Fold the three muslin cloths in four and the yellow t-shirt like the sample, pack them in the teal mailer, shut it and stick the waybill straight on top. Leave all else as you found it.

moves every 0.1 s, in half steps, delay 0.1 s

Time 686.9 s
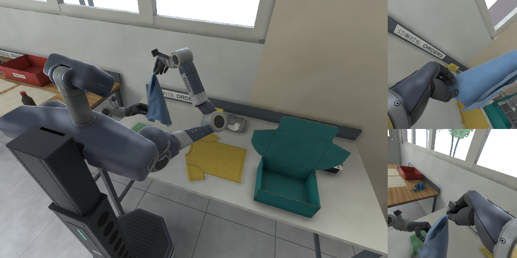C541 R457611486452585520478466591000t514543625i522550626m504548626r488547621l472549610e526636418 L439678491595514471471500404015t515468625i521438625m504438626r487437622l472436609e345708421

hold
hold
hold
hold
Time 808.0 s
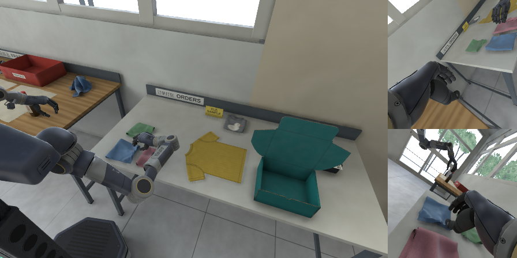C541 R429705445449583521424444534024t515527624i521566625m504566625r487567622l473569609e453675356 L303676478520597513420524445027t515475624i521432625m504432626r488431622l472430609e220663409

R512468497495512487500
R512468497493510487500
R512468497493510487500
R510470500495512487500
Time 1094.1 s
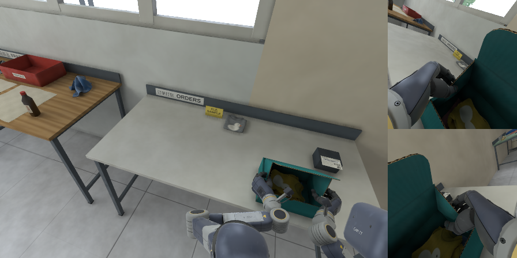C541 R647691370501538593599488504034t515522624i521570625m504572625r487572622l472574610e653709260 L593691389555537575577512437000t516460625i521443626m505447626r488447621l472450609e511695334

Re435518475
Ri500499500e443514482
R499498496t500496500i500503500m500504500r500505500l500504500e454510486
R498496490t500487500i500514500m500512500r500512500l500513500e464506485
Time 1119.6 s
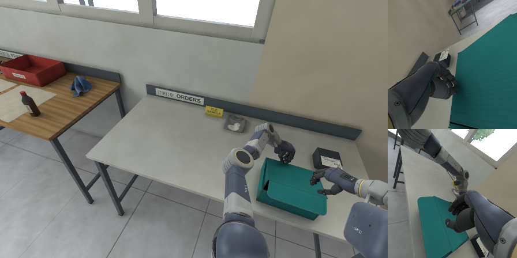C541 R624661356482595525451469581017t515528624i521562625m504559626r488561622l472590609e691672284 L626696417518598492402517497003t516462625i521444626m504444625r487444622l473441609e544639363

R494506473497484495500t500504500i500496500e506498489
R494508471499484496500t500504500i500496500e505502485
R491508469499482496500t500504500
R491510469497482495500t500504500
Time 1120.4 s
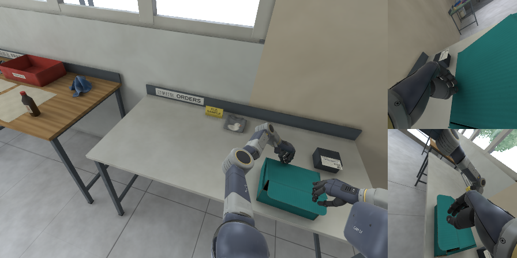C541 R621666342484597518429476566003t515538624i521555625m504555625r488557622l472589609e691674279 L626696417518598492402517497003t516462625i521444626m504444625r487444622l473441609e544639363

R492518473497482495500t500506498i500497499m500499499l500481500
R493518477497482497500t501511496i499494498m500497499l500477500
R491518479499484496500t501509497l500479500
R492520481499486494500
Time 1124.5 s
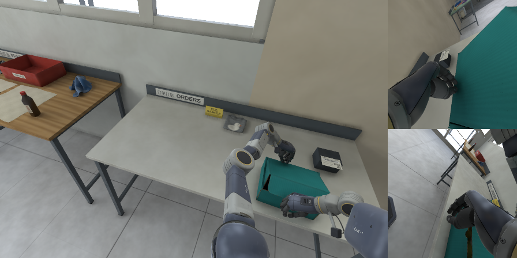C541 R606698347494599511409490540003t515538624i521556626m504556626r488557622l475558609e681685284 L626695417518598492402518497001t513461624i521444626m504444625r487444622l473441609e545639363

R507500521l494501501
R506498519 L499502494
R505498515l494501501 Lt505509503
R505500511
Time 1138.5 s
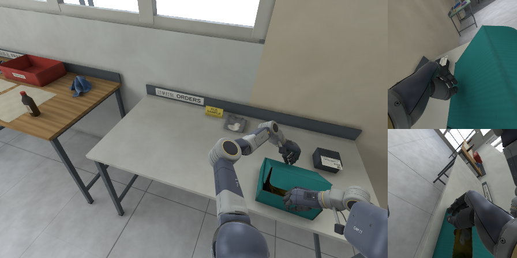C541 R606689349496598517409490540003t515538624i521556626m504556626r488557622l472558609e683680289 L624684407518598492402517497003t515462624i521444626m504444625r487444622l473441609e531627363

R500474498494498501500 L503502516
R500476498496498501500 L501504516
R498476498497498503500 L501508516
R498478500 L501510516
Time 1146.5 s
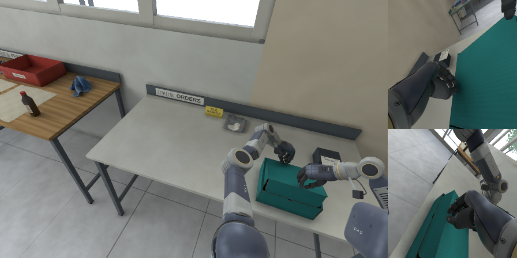C541 R623677369493599511409489539003t515538624i521556626m504556626r488557622l472558609e684668298 L626696416518598492402518496003t515462625i521444626m504444625r487444622l473441609e544639363

R511516530e496492511
R509514521
R504508509
Lt499506502
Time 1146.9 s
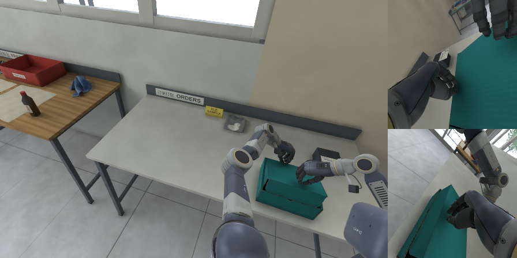C541 R626680375493599510409489539003t515538624i521556626m504556626r488557622l472558609e683667300 L626696416518598492402518497003t515462624i521444626m504444625r487444622l473441609e543639363

hold
hold
R499506496
R497512495
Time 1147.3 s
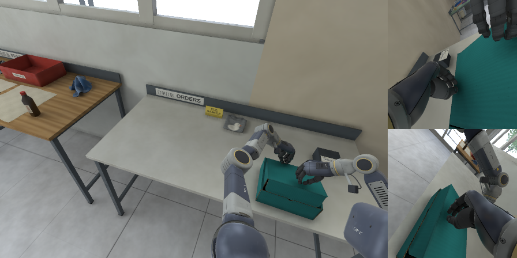C541 R626680375493599511409489539003t515538624i521556626m504556626r488557622l472558609e683667300 L626696416518598492402518497002t515462625i521444626m504444625r487444622l473441609e543639363

R497514495
R497514495
R498516492
R496520493
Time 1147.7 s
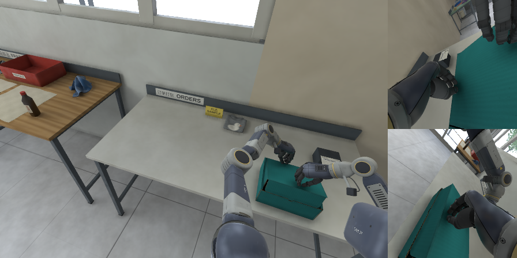C541 R625684373493599510409489539003t515538624i521556626m504556626r488557622l472558609e683670298 L626696416518598492402518497003t515462625i521444626m504444625r487444622l473441609e543639363

R496518493
R496518493
R496518493 Lt499506501
R496518493
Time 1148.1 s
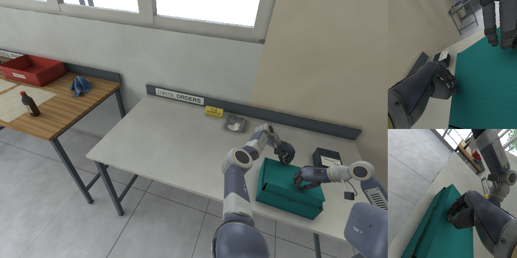C541 R625688372493599511409489539003t515538624i521556626m504556626r488557622l472558609e683672297 L626696416518598492402518497003t515463625i521444626m504444625r487444622l473441609e543639363

R496520493
R497520495
R497518495
R497518495 L496504499t499504500
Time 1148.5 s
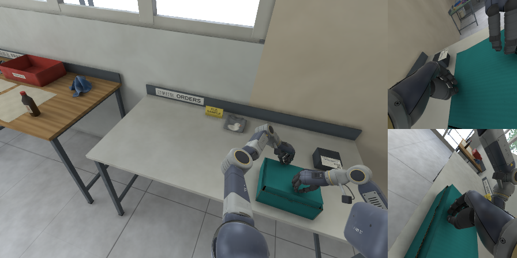C541 R624692371493599510409489539003t515538624i521556626m504556626r488557622l472558609e682675295 L626697416518598492402517497004t515464625i521444626m504444625r487444622l473441609e543639363

R497518497 L496504499
R497520497t501499501 L495504497
R499518496 L497504497t498503500
R499514496 Lt499502501
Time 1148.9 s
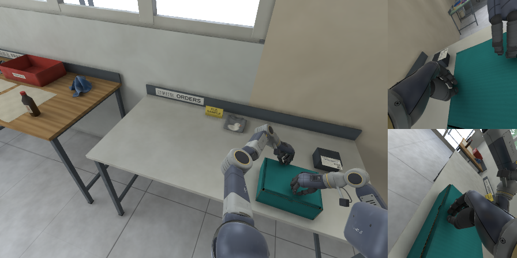C541 R624696371493599510409489539003t515538624i521556626m504556626r488557622l472558609e681677293 L626697416518598492402517497005t515464624i521444626m504444625r487444622l473441609e543640363

R497510497 Lt499501501
R498508498
R500504498 Lt499500500
Rt501500500 Lt499500500
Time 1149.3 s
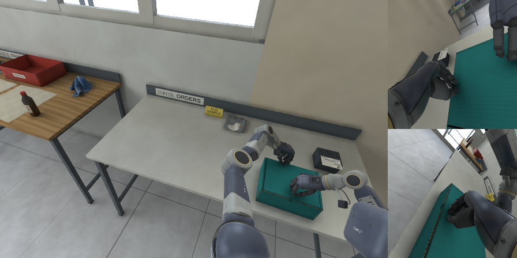C541 R624698370493599511409489539003t515538625i521556626m504556626r488557622l472558609e681679292 L626698416518598492402517497004t515464625i521444626m504444625r487444622l473441609e543640363

hold
Lt499500500
hold
Lt499499500
hold
R498502498
hold
Rt501499500 Lt499499500
R500500498t501499499
hold
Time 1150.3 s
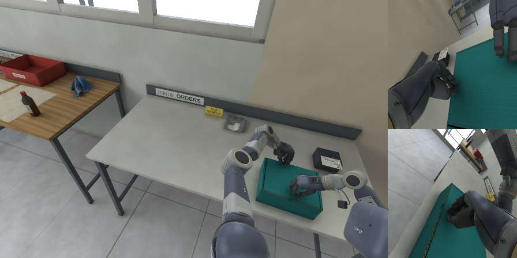C541 R624698370493599510409489539003t515538625i521556626m504556626r488557622l472558609e681679292 L626698416518598492402517497003t515462625i521444626m504444625r487444622l473441609e543640363

hold
R500502498t499500500
hold
R500502498t499501501
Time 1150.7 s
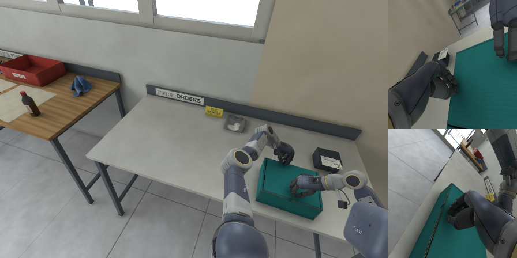C541 R624699370493599510409489539004t516537624i521556626m504556626r488557622l472558609e681679292 L626698416518598492402517497003t515462625i521444626m504444625r487444622l473441609e543640363

hold
L498500498t500500499
hold
hold
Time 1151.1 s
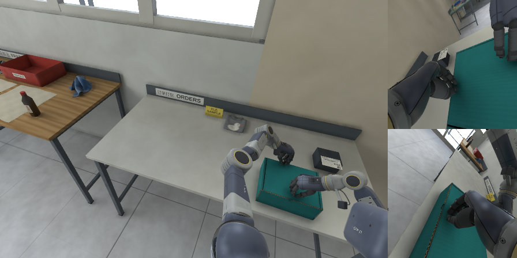C541 R624699370493599510409489539003t515538625i521556626m504556626r488557622l472558609e681679292 L626698416518598492402517497002t514461624i521444626m504444625r487444622l473441609e543640363

Lt500501500
Rt499499500
R498498500 L497492495
R500492500e505490505 L494480491
R500484498 L491468486t501500501
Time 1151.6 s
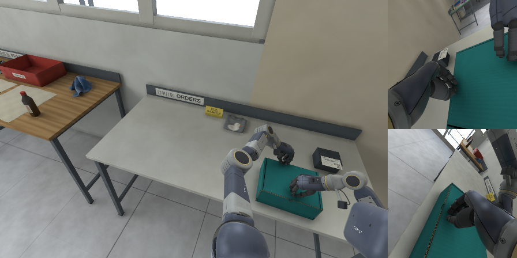C541 R624699370493599510409489539003t515538625i521556626m504556626r488557622l472558609e681679292 L626698416518598492402517497003t514462624i521444626m504444625r487444622l473441609e543640363

R501478496 L485462479
R501474496 L478462472
R503474497500502500500 L472468465
R507476496500504502500 L469476460
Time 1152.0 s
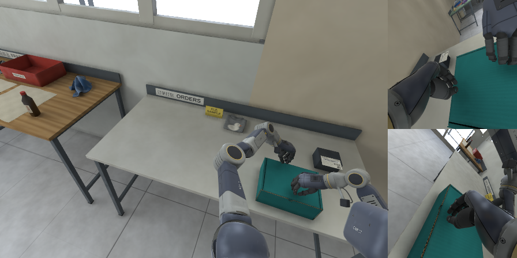C541 R625695370493599511409489539003t515537625i521556626m504556626r488557622l472558609e682677293 L623690412518598492402517497003t515462625i521444626m504444625r487444622l473441609e534633364

R512478497502506502500 L466480456
R514480499502508502500 L463482451
R516480500501508504500 L457484444e442464486
R516482500501506504500 L460490447
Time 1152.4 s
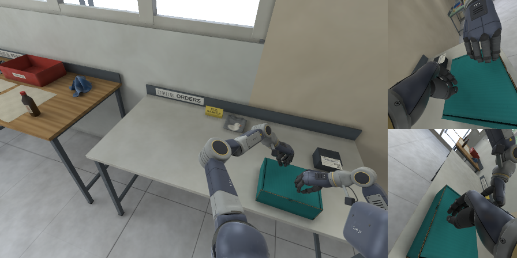C541 R627690370492599512411487544003t515537625i521556626m504556626r488557622l472558609e684675292 L614686401517598492402517497003t515462625i521444626m504444625r487444622l473441609e517623361

R514486499500506502500 L469494460
R508494500 L480498474
hold
hold
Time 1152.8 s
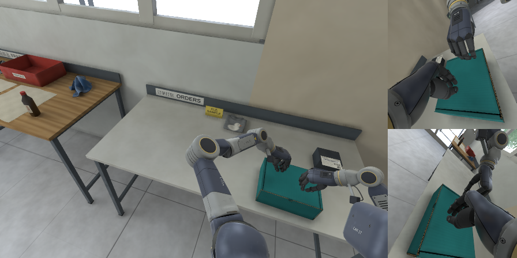C541 R630687371491599512413486547003t515537625i521556626m504556626r488557622l472558609e685675291 L608685394518598492402517497003t515462625i521444626m504444625r487444622l473441609e510620359

R500498498
hold
L499498496
hold
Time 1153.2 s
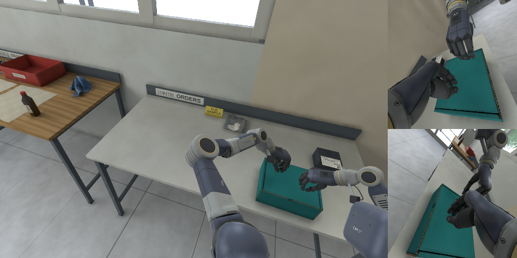C541 R630687371491599512413486547003t515537625i521556626m504556626r488557622l472558609e685675291 L608685394518598492402517497003t515462625i521444626m504444625r487444622l473441609e510620359

R499498496
hold
hold
R508496498502504502500t500497500i500504500m500504500r500503500l500504500
R520492500503508503500t500489500i500512500m500511500r500508499l498512500
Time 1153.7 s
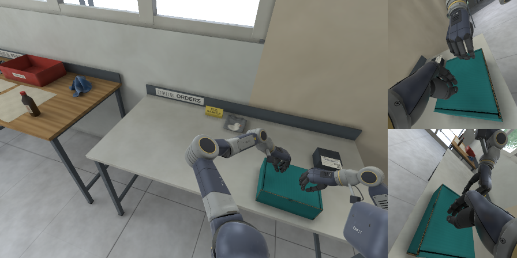C541 R631687371491599513413485547004t515537625i521556626m504556626r488557622l472559609e685675291 L608685394518598492402517497003t515462625i521444626m504444625r487444622l473441609e510620359

R535488501504514507500t500481500i500520500m500520500r500519500l499518501
R546484502506520509500t500483500i500516500r500517500l500516500
R554482503506524509500i500510500r500512500l501510500e513506466
R560482503506526511500l501504499
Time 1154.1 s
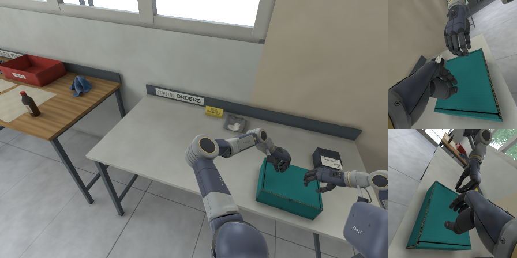C541 R640684371487597518422479558041t515519625i521575626m504575626r488575622l472577609e687677285 L608684394518598492402517497003t515462625i521444626m504444625r487444622l473441609e510620359

R560484503507526513500
R558488504507526513500
R558492504508526510500
R556496504510526510500
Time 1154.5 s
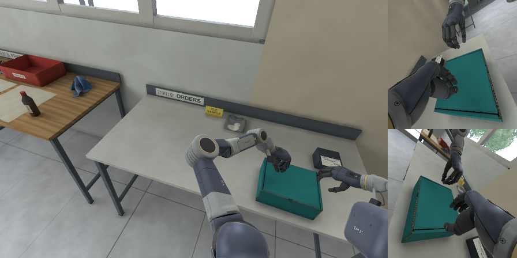C541 R653681373482595527437468571044t514518625i521576626m504576626r488577621l472579609e687681277 L608685394517598492402517497003t515462625i521444626m504444625r487444622l473441609e510620359

R554500503512526510500
R554502503517524511500e490528465
R554504503519522510500e486530466
R555506500518522508500
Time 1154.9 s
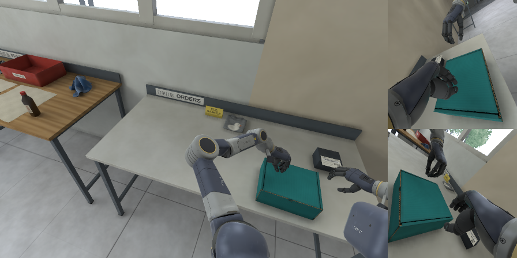C541 R664681374481590539452457576044t514518625i521576626m504576626r488577621l472579609e685686271 L608685394517598492402517497003t515462625i521444626m504444625r487444622l473441609e510620359

R553506501518522508500
R550508503518522508500
R546510504519522510500
R544512507519522510500
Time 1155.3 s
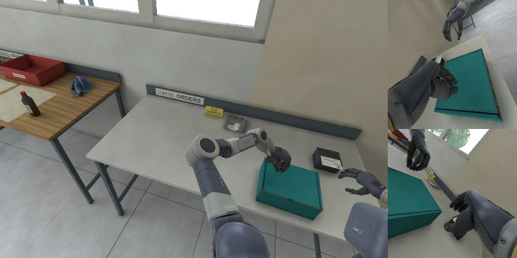C541 R676683376483582554469443576044t514518625i521576626m504576626r488577621l472579609e680693265 L608684394517598492402517497003t515462625i521444626m504444625r487444622l473441609e510620359

R539514508518522508500
R533514509518524508500
R527520512520522508500
R524528515521520504500
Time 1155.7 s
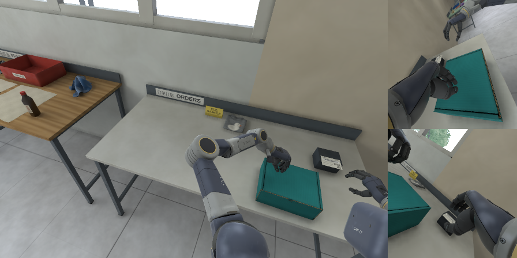C541 R685687379488571569488430570044t514518625i521576626m504576626r488577621l472579609e669702262 L608685394517598492402517497003t515462625i521444626m504444625r487444622l473441609e511620359

R522542518521522502500
R518554518523522501500
R514558519521518502500
R510556518516516500500
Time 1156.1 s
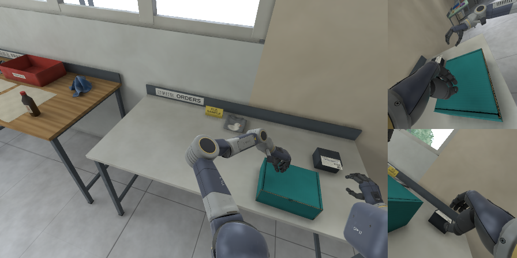C541 R690697384498559581499419559044t514517625i521576626m504576626r488577621l472579609e658708262 L608685394517598492402517497003t515462625i521444626m504444625r487444622l473441609e511620359

R507544513512514499500
R504530507508510500500
R502514502
R500504500502500500500
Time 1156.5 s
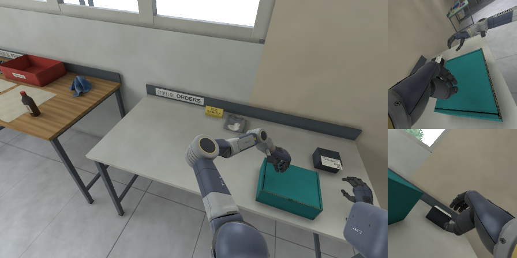C541 R692704386504554584503416553044t514517625i521576626m504576626r488577621l472579609e653709263 L608685394517598492402517497003t515462625i521444626m504444625r487444622l473441609e511620359

R500498498
hold
B501500500
B508500500
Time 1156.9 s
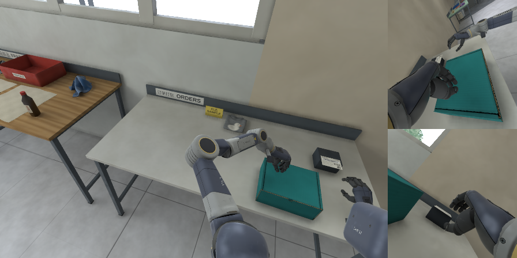C541 R692704386504553585503415553044t514517625i521576626m504576626r488577621l472579609e653709263 L608685394517598492402517497003t515462625i521444626m504444625r487444622l473441609e510620359

B520500500
B532500500
B537500500
B533500500
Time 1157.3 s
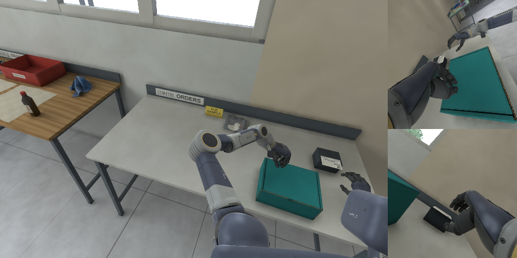C541 R695704395504553585503415553044t514517625i521576626m504576626r488577621l472579609e656709271 L611684403518598492402517497003t515462625i521444626m504444625r487444622l473441609e513621367

B523500500
R495490487
hold
hold
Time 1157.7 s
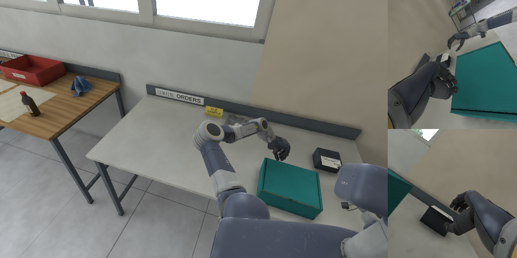C541 R697704403504553585503415553044t514517625i521576626m504576626r488577621l472579609e658709280 L614684411517598492402517497003t515462625i521444626m504444625r487444622l473441609e516620376

hold
hold
hold
hold
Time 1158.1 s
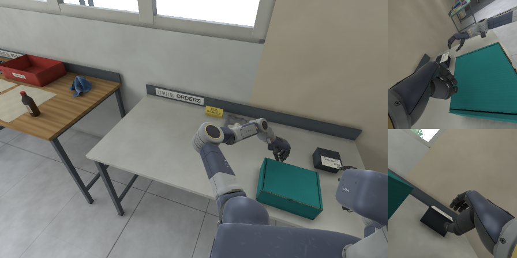C541 R698705403504553584503415553044t514517625i521576626m504576626r488577621l472579609e659709280 L614685411517598492402517497003t515462625i521444626m504444625r487444622l473441609e516621376

hold
hold
hold
R499502506502500500500t501507500i500494500m500494500r500495500l500494500
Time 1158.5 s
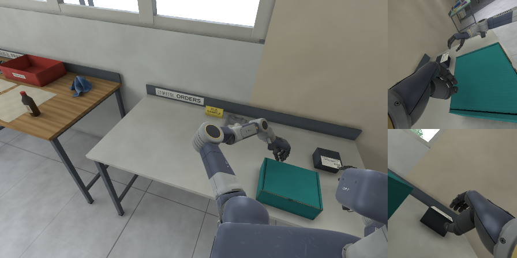C541 R697704403504553585503415553044t514517625i521576626m504576626r488577621l472579609e658709280 L614684411518598492402517497003t515462625i521444626m504444625r487444622l473441609e516620376

R499506513504500499500
R496510521506500501500i500494500m500494500l500494500
R498510529506500501500t500505499m500498499r500497500
R499510531508500498500t500501500m500499500
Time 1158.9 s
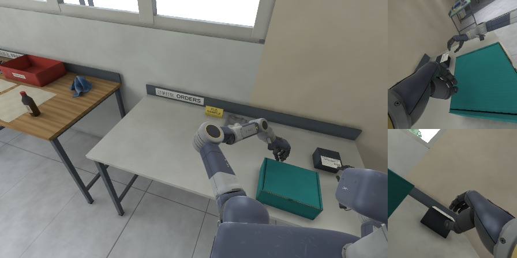C541 R697706408504550587503413550030t515524625i521569626m504570626r488572621l472572609e659709284 L614685411517598492402517497003t515462625i521444626m504444625r487444622l473441609e516621376

R499510531508500498500
R499508533506502499500
R499504533504502499500
R499502533504500501500
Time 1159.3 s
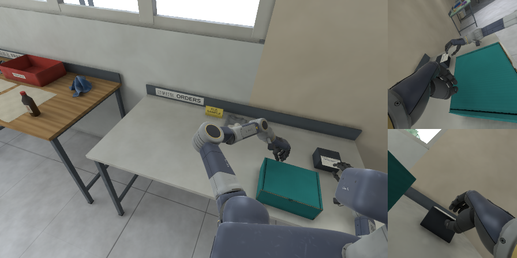C541 R697708415505546589502411546030t515525625i521569626m504570626r488570621l472572609e659707289 L614685411517598492402517497003t515462625i521444626m504444625r487444622l473441609e516620376

R501500533504500501500
R502500526
R501498516502500500500
R499498506
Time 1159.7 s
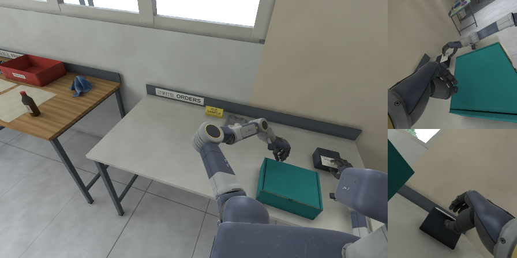C541 R698709422504544590503410544030t515525625i521569626m504570626r488570621l472572609e661705297 L614685411517598492402517497003t515462625i521444626m504444625r487444622l473441609e516620376

hold
R500500498
hold
R500498498t500505500i500495500m500495500r500496500l500495500
Rt500506500i500494500m500494500
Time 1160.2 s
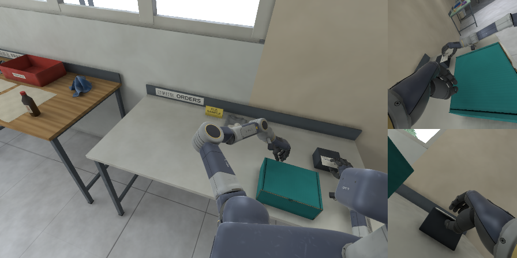C541 R698709422504544590503410544030t515525625i521569626m504569626r488570621l472572609e661704298 L614685411517598492402517497003t515462625i521444626m504444625r487444622l473441609e516620376

Ri500494500m500494500r500495500l500495500
Rt500505500i500494500m500494500r500495500l500495500
Rt500505500i500494500m500494500l500495500
Rt500505500i500494500m500494500r500495500l500495500
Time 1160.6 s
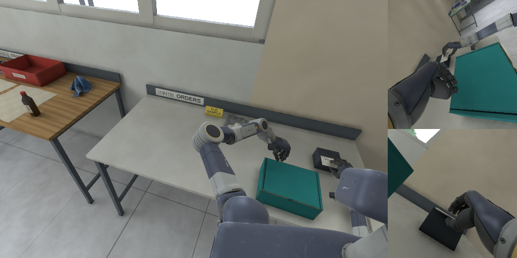C541 R698709422504544590503410544015t515531625i521561626m504562626r488564621l472565609e661704298 L614685411517598492402517497003t515462625i521444626m504444625r487444622l473441609e516620376

Rt500505500i500494500m500494500r500495500l500495500
Rt500505500i500494500m500494500r500495500l500495500
Rt499505500i500493500m500494500r500495500l500495500
Rt499506499m500495499r500495500l500495500
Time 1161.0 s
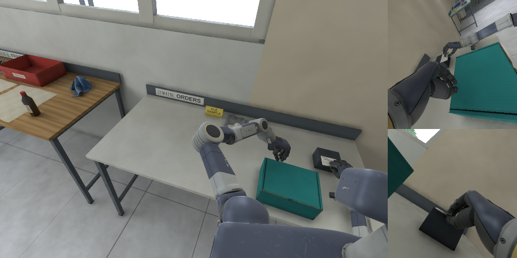C541 R698709422504544590503410544002t516537625i521554626m504554626r488558621l472559609e661704298 L614685411517598492402517497003t515462625i521444626m504444625r487444622l473441609e516620376

Rt500502499i500497499m500498499r500493500l500495500
Rt500506498i500496498m500499499r500491500l500492500
Rt501510497i500494498m500498499
Rm500498499
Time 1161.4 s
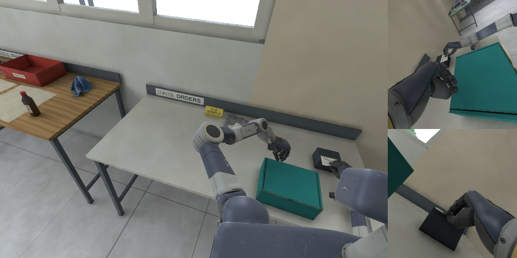C541 R698709422504544590503410544000t515539624i521553626m504552625r487549622l472550609e661704298 L614685411517598492402517497003t515462625i521444626m504444625r487444622l473441609e516620376

Ri499493498m500497499
hold
Ri499493497r500498499
hold
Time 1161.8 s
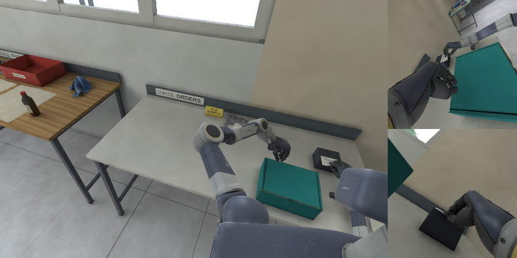C541 R698709422504544590503410544000t515540625i521552626m504551625r487548622l472549609e661704298 L614685411517598492402517497003t515462625i521444626m504444625r487444622l473441609e516620376

hold
hold
hold
hold
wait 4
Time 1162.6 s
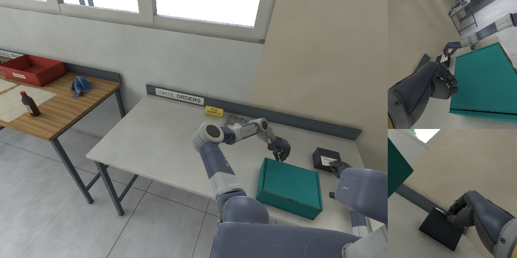C541 R698709422505544590503410544000t515540625i521552626m504551625r487548622l472549609e661704298 L614685411517598492402517497003t515462625i521444626m504444625r487444622l473441609e516620376

R500496498498500500500
R500494500496500499500
R500492500496500499500
R500488502494500501500
R501484504492500502500
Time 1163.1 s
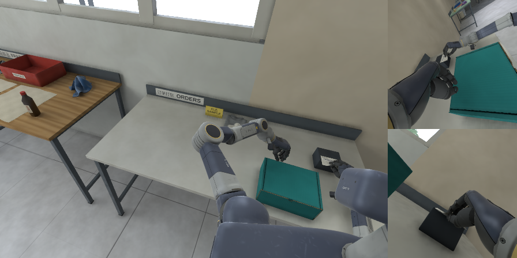C541 R698708423505547588503412547000t515540625i521552626m504551625r487547621l472549609e662704297 L614685411517598492402517497003t515462625i521444626m504444625r487444622l473441609e516620376

R501480504492500500500
R501478504492500500500
R501476506492500500500t499511496i499495498e532486497
R501474506492500500500i500497499e534484499
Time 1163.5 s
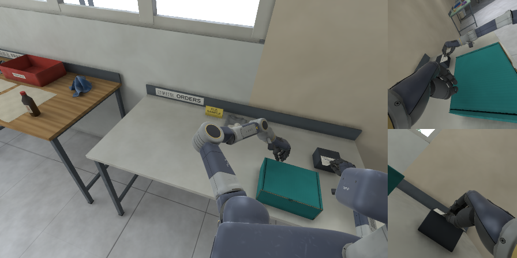C541 R698706423504553585503415553000t516536626i521550625m504549624r487546621l472549609e667702296 L614685411517598492402517497003t515462625i521444626m504444625r487444622l473441609e516620376

R501474506494500499500
R501474504494500499500
R500476502494498499500
R500478500496500499500
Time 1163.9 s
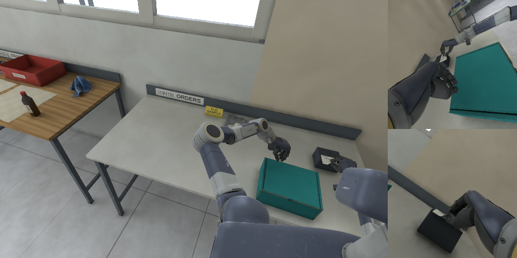C541 R699704425504558581504419558001t516534626i521550625m504549624r487546621l472549609e671700295 L614685411517598492402517497003t515462625i521444626m504444625r487444622l473441609e516620376

R500482498
R499486496500500500500i499498499
Rt499516495
R499486494
